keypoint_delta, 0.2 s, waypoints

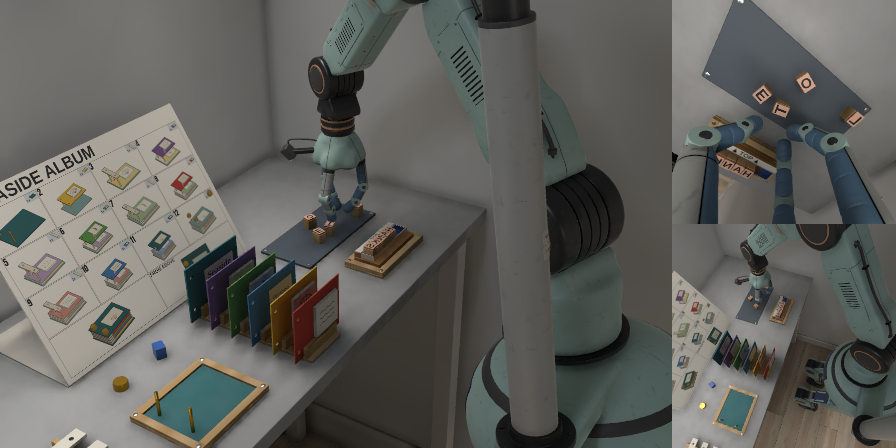R -8 715 1323, 1 100 0, 44 0 90, 23, tips 0 -36 147, 10 6 147, -10 6 147. Base. Camera 779, -1 49 87, 100 2 0

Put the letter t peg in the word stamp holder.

R487512509508500491490500507t500500500i500500500m500500500 B500500500
